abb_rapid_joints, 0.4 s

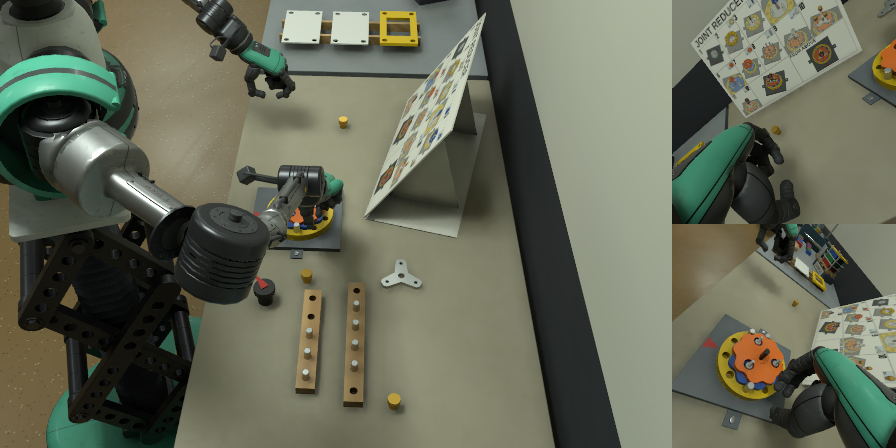R joints 88 61 -117 119 68 -27 7, 384 -113 86, 1 2 -100, 51 86 2, 16, tips 15 31 125, 23 63 126, 7 62 125, -10 40 66, -21 38 59. L joints 88 83 -116 126 43 -36 46, 396 258 99, 1 0 -100, -94 34 -1, 11, tips 17 -28 106, 17 -66 108, 6 -44 74, -10 -40 66, -21 -39 59. Torso joints 364. Base. Camera 141 -1041 1051, 21 67 -72, 95 -30 0
T_ROB_R: MoveAbsJ [87.9,61.0,-116.6,119.5,67.7,-27.0,7.0], vmax, fine, tool0;
T_ROB_R: g_MoveTo 16.5;
T_ROB_R: Set_thumb [14.5,31.0,124.8];
T_ROB_R: Set_index [23.4,62.5,125.6];
T_ROB_R: Set_middle [6.5,62.4,125.4];
T_ROB_R: Set_ring [-9.7,39.9,65.8];
T_ROB_R: Set_little [-21.5,38.5,59.1];
T_ROB_L: MoveAbsJ [88.3,83.1,-116.2,126.4,43.0,-36.2,45.9], vmax, fine, tool0;
T_ROB_L: g_MoveTo 11.1;
T_ROB_L: Set_thumb [17.1,-28.4,106.0];
T_ROB_L: Set_index [17.5,-65.5,107.7];
T_ROB_L: Set_middle [6.1,-43.5,74.1];
T_ROB_L: Set_ring [-9.9,-40.3,65.8];
T_ROB_L: Set_little [-20.9,-39.5,59.2];
Set_torso [363.6];
Set_base [0.0,0.0,0.0];

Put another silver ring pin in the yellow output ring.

T_ROB_R: MoveAbsJ [88.0,72.1,-117.5,113.3,95.0,-25.9,-28.5], vmax, fine, tool0;
T_ROB_R: Set_thumb [14.6,31.1,124.8];
T_ROB_R: Set_index [23.3,62.5,125.6];
T_ROB_R: Set_middle [6.5,62.5,125.4];
T_ROB_R: Set_ring [-9.7,39.8,66.2];
T_ROB_R: Set_little [-21.3,38.5,59.3];
T_ROB_L: Set_thumb [18.0,-28.3,106.3];
T_ROB_L: Set_index [17.5,-65.8,107.5];
T_ROB_L: Set_middle [6.1,-43.7,73.6];
T_ROB_L: Set_ring [-9.9,-40.3,65.6];
T_ROB_L: Set_little [-21.1,-39.1,59.2];
